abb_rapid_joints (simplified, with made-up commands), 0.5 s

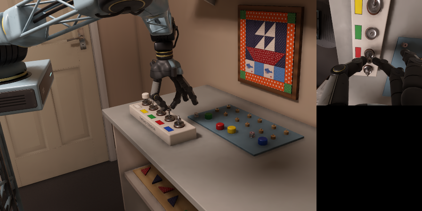R joints 46 73 76 124 -83 69 57, 581 87 107, 0 0 -100, 96 29 0, 13, tips 0 -18 175, 30 95 176, 0 18 177, -30 98 175. Torso joints 568. Base. Camera 351 -1066 541, 15 93 -35, 98 -19 -8
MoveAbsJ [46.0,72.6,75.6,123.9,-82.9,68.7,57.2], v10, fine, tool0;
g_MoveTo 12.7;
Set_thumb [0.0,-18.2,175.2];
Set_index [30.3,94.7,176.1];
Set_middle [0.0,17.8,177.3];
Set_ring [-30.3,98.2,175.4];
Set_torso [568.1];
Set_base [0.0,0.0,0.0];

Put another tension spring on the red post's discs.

MoveAbsJ [45.9,73.6,74.9,123.9,-84.2,68.7,57.6], v20, fine, tool0;
g_MoveTo 0.0;
Set_thumb [0.0,-12.0,173.0];
Set_index [30.3,94.3,176.3];
Set_middle [0.0,7.4,173.4];
Set_ring [-30.3,99.0,175.0];
Set_torso [569.0];
Set_base [-0.1,0.0,0.0];
